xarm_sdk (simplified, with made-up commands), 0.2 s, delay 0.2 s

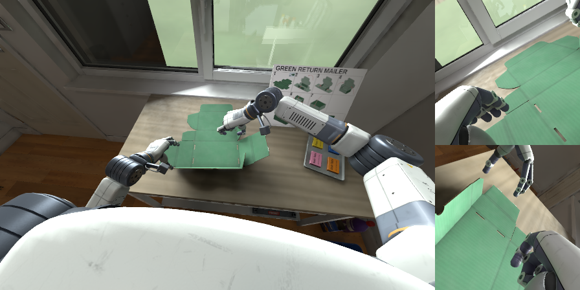R 509 18 865, 10 2 -99, -16 99 0, 28, tips 16 17 107, 16 76 108, 6 44 74, -10 40 66, -21 39 59. L 384 247 831, 23 -20 -95, -97 -5 -23, 88, tips 15 5 124, 21 -98 125, 4 -99 125, -12 -99 122, -28 -99 105. Base. Head 10 57. Camera 119 12 1376, 54 9 -84, 17 -99 0
right.set_servo_cartesian([509.2, 18.3, 865.3, -180.0, 6.1, -170.9])
right.set_gripper_position(246)
right.move_thumb(16.3, 17.1, 106.5)
right.move_index(16.1, 76.1, 107.7)
right.move_middle(6.3, 43.7, 74.1)
right.move_ring(-9.7, 40.1, 65.9)
right.move_little(-21.5, 38.8, 59.5)
left.set_servo_cartesian([384.0, 247.2, 831.3, -166.5, -11.9, -90.0])
left.set_gripper_position(782)
left.move_thumb(14.8, 4.7, 124.4)
left.move_index(21.1, -98.3, 125.5)
left.move_middle(4.1, -98.8, 125.4)
left.move_ring(-12.4, -98.7, 121.7)
left.move_little(-28.2, -99.1, 105.2)
base.move(0.0, 0.0, 0.0)
head.move(9.9, 57.0)

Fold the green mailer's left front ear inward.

right.set_servo_cartesian([509.3, 17.9, 865.2, -180.0, 6.1, -170.9])
right.set_gripper_position(243)
right.move_thumb(15.7, 17.4, 106.4)
right.move_index(16.1, 76.4, 107.6)
right.move_middle(6.3, 43.8, 74.0)
right.move_ring(-10.4, 40.2, 65.8)
right.move_little(-21.3, 38.8, 59.5)
left.set_servo_cartesian([349.4, 265.1, 793.5, -167.3, -14.1, -81.0])
left.move_thumb(15.0, 4.7, 124.4)
left.move_index(21.3, -97.5, 125.4)
left.move_middle(4.1, -99.0, 125.4)
left.move_ring(-12.4, -98.9, 121.7)
left.move_little(-28.1, -99.4, 105.3)
base.move(0.0, -0.1, 0.0)
head.move(10.0, 56.9)
